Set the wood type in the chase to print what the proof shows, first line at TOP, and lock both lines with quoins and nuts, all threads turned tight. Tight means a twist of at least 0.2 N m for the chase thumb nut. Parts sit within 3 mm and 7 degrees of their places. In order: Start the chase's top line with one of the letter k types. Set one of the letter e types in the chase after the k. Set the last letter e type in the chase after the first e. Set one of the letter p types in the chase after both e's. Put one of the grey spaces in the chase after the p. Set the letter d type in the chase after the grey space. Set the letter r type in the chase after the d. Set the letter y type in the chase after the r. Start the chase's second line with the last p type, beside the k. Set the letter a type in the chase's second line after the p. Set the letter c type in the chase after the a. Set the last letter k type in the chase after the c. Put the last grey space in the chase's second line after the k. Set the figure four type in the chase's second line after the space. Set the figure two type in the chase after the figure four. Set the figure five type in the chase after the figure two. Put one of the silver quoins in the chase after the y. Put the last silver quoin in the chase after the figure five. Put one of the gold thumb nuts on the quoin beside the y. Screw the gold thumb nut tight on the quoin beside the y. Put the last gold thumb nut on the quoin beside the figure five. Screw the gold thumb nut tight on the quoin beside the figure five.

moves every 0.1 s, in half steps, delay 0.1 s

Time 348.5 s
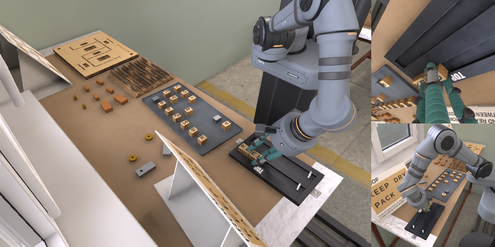C543 R551661383468588535559547434038e571550394

R491456516
R476460545500502500500
R462478569500504500503
R452492579500504500500
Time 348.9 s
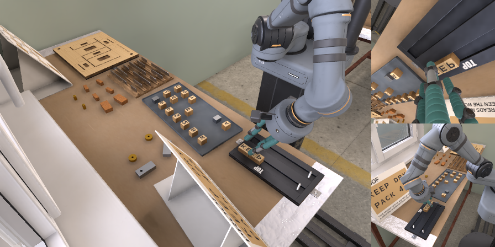C543 R547654389468588535558547434039e569544400

R451496582502504499500
R454498583502504499500
R454500583500504500500
R452500584502504499500
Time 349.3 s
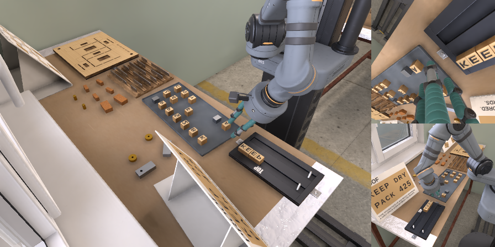C543 R536653407470588535557547432042e561537411

R453500581502504499500
R455502576500506500500
R463504567e465496543
R472512551502502499500e470506528
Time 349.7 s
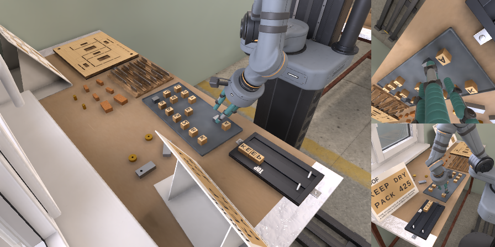C543 R526653425471589536554546430042e552534421

R481518535e479512512
R491514516e489510504
R499504503
hold
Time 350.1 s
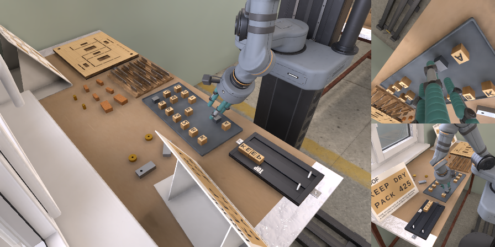C543 R522656431472589537554547430042e547535426

hold
R503516501
R504530505501502502500e498526484
R503528503e498524490
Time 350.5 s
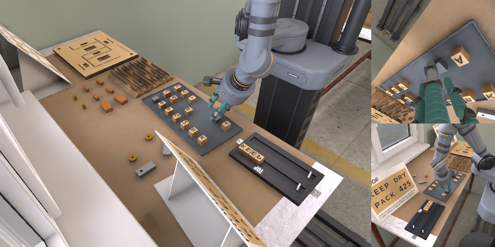C543 R523660431471588538553547430042e547538423

R501518502
R500510500
hold
hold
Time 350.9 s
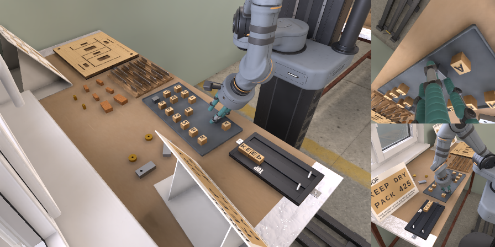C543 R523662432471588538553547430042e547540422

R500498500500500500487
hold
hold
hold
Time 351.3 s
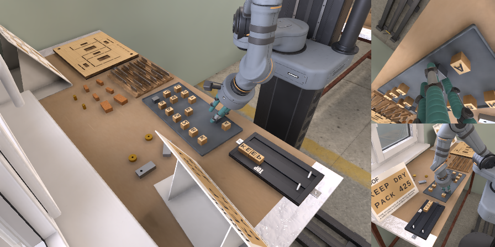C543 R523662432471588538553547430032e547540422

R500496500500500500494
R502472499
R505448492499498498500
R520448467501498497500
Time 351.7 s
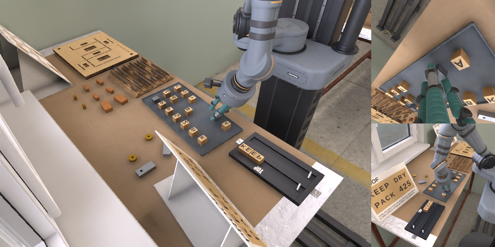C543 R523658431471588537553547430031e547538424

R536460442505498496505
R546478421508496497500
R549492414505496496500
R549500414505496496500
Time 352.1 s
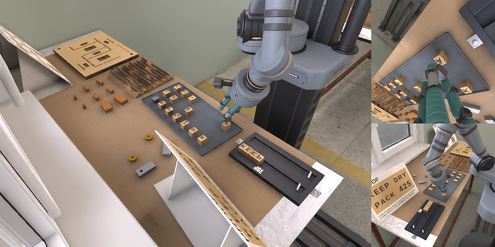C543 R531650418473588539556547432031e552535423

R547500414503496497500
R548500416502496495500
R550500416502496495500
R550502416503496497500
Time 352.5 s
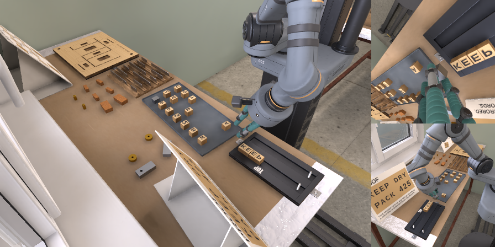C543 R543650396475588541560548436031e561542406

R548504416501496497500
R544510422501498496500
R537516433501498496500
R523530458501498497500
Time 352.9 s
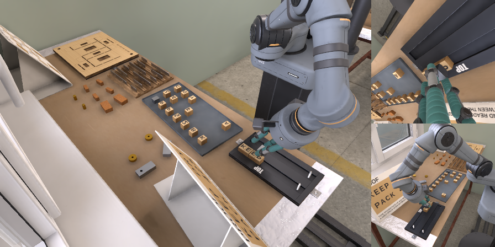C543 R553652381477587543563547438031e567548397

R510538479
R502526493
R499508498497498499500
hold
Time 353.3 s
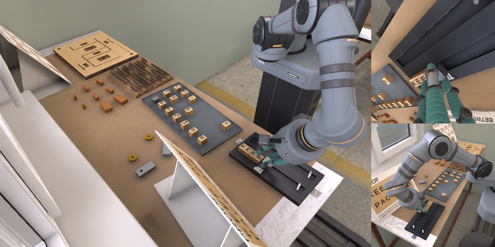C543 R555658377477587543563547439031e570555390

hold
hold
R499506503
R499510504
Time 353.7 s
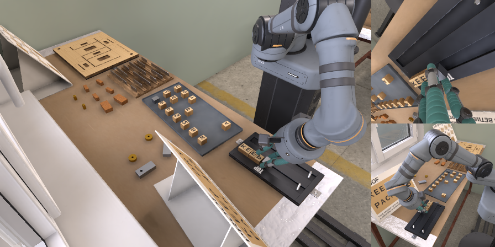C543 R555658377477587543564547439031e570554391

R499508503
R498506501500498500500
R497506499498498501500
R497504499495500504500
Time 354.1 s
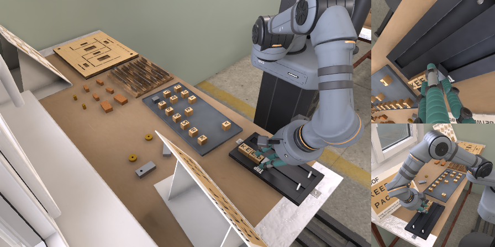C543 R554660377476587542564547439031e569555390

R499502503490500512500
R499504504483500519500
R500506506488500513500
R498506505
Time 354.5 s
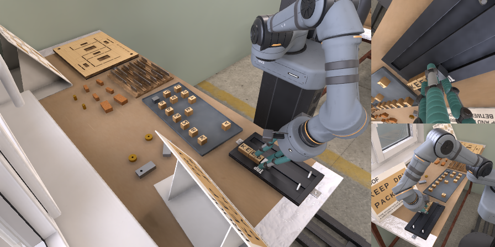C543 R555661378468588534560547435031e572553393

R495506504
R497502503502500499510
R497502503501500502508
hold
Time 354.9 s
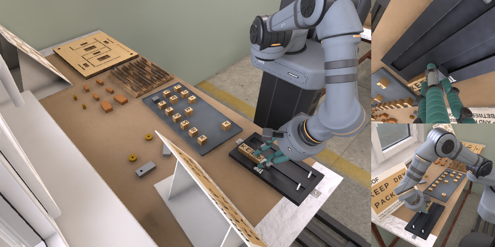C543 R554661379468588534560547435034e573552394

hold
R499500503
R495476508
R486454520
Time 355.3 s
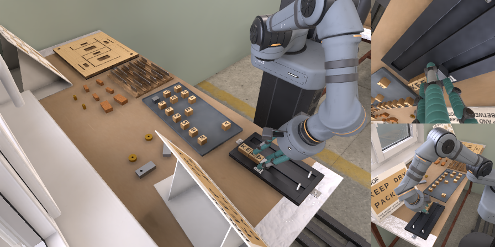C543 R554660379467588535559547435039e573552394

R469458548500502500500
R452478573500502500503
R442492585500502500500
R442496587502504499500
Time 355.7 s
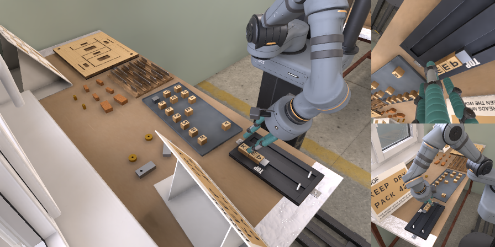C543 R546653391468588534559547434042e567544403

R444498586
R442500587e455482557
R442500587500502500500
R442500587500504500500
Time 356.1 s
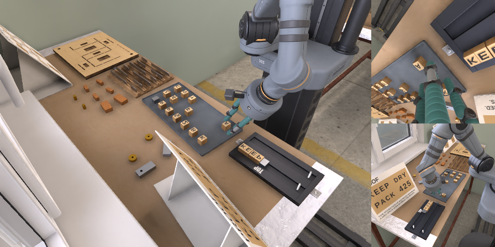C543 R531653413469588535558547433042e555537419

R444500585502504499500
R444500585
R442500587503502501500
R442500587501504502500e459494568
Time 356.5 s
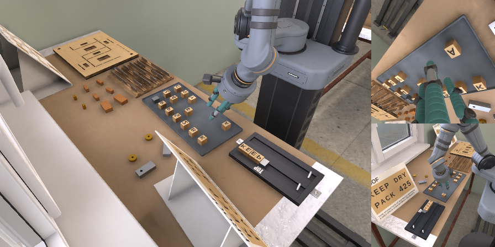C543 R520653429470588536557547432042e548534428

R442498587e459500581
R442498587500502500500e461502580
R444500586e465502579
R444500585502504499500e465502574
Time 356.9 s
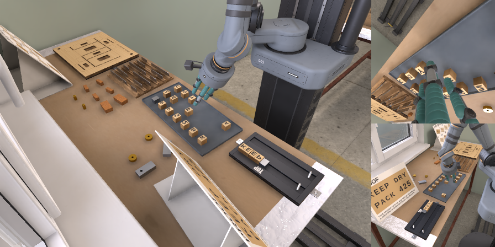C543 R507653449470588536555547431042e538534444

R447500581e470504569
R451504571501502502500
R464512554
R475516537
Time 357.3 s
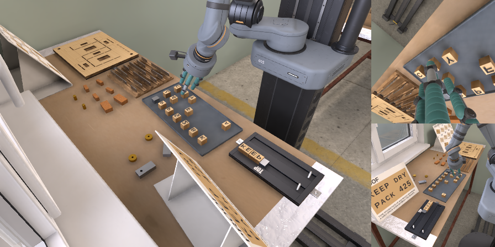C543 R496654466472588537554547430042e531535459

R487512517
hold
hold
hold
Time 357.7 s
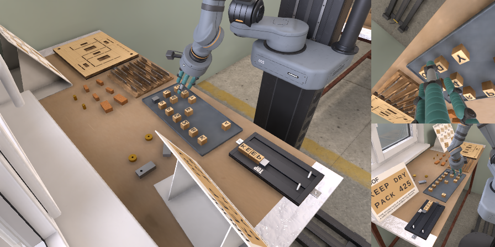C543 R493656469471588537554547430042e528536461

R501516502
R501532504499500498500
R501528502
R500518500
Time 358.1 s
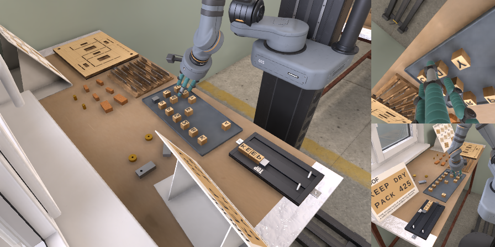C543 R493660470472588537554547430042e527539459

hold
hold
R500500500
R500502500500500500487
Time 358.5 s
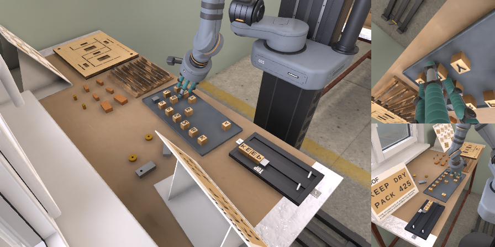C543 R494662470472588537554547430042e526540458

R500500500
hold
hold
R500498500500500500494
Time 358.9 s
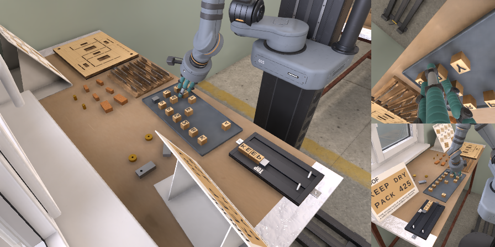C543 R494662470472588537554547430031e526540458

R500482500
R502464499
R506458493
R509464490499508503505
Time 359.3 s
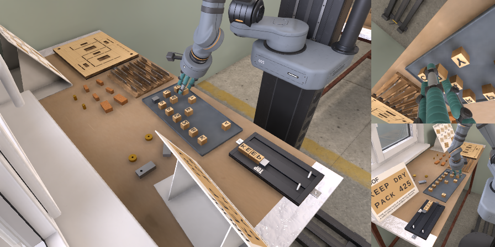C543 R494655469472589536554546430031e529535461

R505480492487542517500
R501494497476576532500
R501502502471592538500
R500502500470594539500e506512515
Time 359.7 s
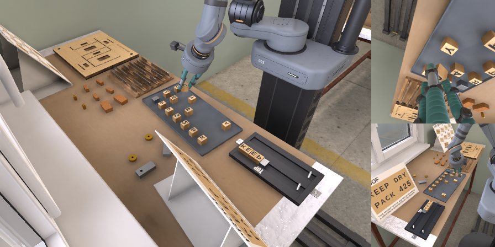C543 R495653468471588537514542410031e531534463

R500500500468594540500
R500500500468594541500
R500500500468596541500
R499500498468596540500
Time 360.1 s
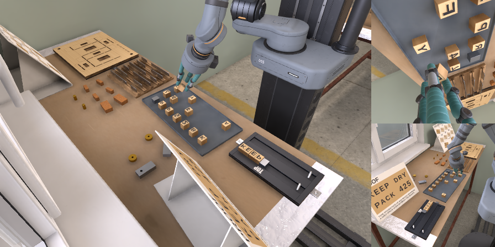C543 R495653468471588537440513422031e532536465

R500500500468594540500
R503498497469590537500
R518490474475562520500e514498510
R535484449481532501500e517490506
